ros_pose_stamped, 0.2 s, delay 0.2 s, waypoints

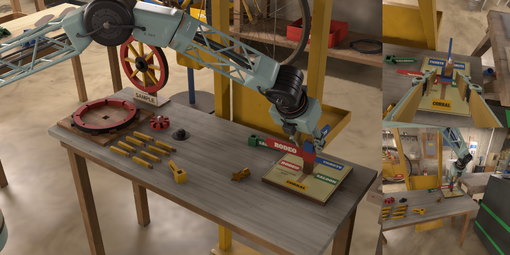R 829 -823 142, 56 2 -83, 3 -100 0, 56. Base. Camera -330 -1364 970, 64 57 -52, 64 -76 -5
pose: {position: {x: 0.8294, y: -0.8234, z: 0.1421}, orientation: {x: -0.956, y: -0.017, z: -0.291, w: 0.004}}
gripper: {position: 0.0561}
base: {forward: 0.0000, left: 0.0000, turn_left: 0.000}

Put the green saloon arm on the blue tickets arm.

pose: {position: {x: 0.7743, y: -0.8044, z: 0.1721}, orientation: {x: -0.965, y: -0.039, z: -0.259, w: 0.001}}
